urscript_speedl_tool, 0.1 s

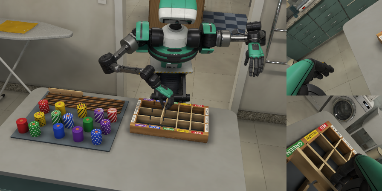R 138 951 1338, -2 99 -12, 100 1 -6, 1, tips 16 39 124, 21 55 126, 4 54 125, -12 51 122, -28 51 109. L 576 764 1430, 0 100 0, 0 0 100, 96, tips 15 12 123, 21 -106 124, 4 -106 125, -13 -107 122, -28 -104 102. Base. Camera 1057, 1 55 83, 100 -2 0

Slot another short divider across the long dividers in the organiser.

speedl(in_tool([0.009, -0.007, 0.027, -0.18, 0.07, -0.25]), a=5) # right
rq_move(255) # right
set_thumb([0.000, 0.000, 0.000]) # right
set_index([0.000, 0.000, 0.000]) # right
set_middle([0.000, 0.000, 0.000]) # right
set_ring([0.000, 0.000, 0.000]) # right
set_little([0.000, 0.000, 0.000]) # right
speedl(in_tool([0.000, 0.000, 0.000, 0.00, 0.00, 0.00]), a=5) # left
rq_move(0) # left
set_thumb([0.000, 0.000, 0.000]) # left
set_index([0.000, 0.000, 0.000]) # left
set_middle([0.000, 0.000, 0.000]) # left
set_ring([0.000, 0.000, 0.000]) # left
set_little([0.000, 0.000, 0.000]) # left
set_base([0.000, 0.000, 0.00])
